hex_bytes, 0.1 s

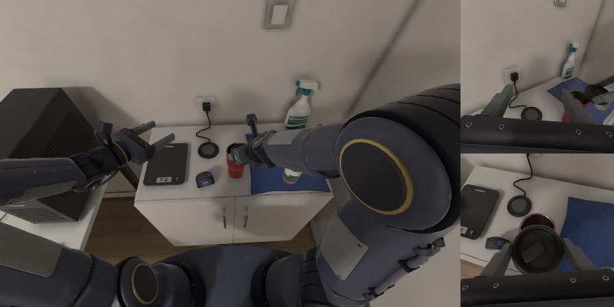R 43 543 409, -24 80 56, 92 0 39, 80. L -212 448 418, 59 21 78, 80 0 -60, 78. Camera 745, 0 80 60, 100 0 0

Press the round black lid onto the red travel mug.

86880486C7F97E18225BA8038087FF8008008004A4
